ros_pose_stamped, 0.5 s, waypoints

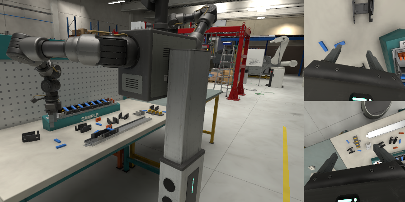R 326 -490 444, 0 0 -100, 0 100 0, 110. L 555 284 91, 1 1 -100, 84 -54 0, 76. Base. Camera -505 712 476, 62 -75 -23, -76 -64 4
right_pose: {position: {x: 0.3258, y: -0.4904, z: 0.4444}, orientation: {x: 0.000, y: 1.000, z: 0.000, w: 0.000}}
right_gripper: {position: 0.1100}
left_pose: {position: {x: 0.5546, y: 0.2844, z: 0.0908}, orientation: {x: -0.878, y: -0.478, z: -0.006, w: 0.003}}
left_gripper: {position: 0.0761}
base: {forward: 0.0000, left: 0.0000, turn_left: 0.000}

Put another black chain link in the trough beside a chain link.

right_pose: {position: {x: 0.3258, y: -0.4905, z: 0.4437}, orientation: {x: 0.000, y: 1.000, z: 0.000, w: 0.000}}
left_pose: {position: {x: 0.6156, y: 0.3834, z: 0.0598}, orientation: {x: -0.795, y: -0.607, z: 0.000, w: -0.003}}
base: {forward: 0.0001, left: 0.0000, turn_left: 0.000}
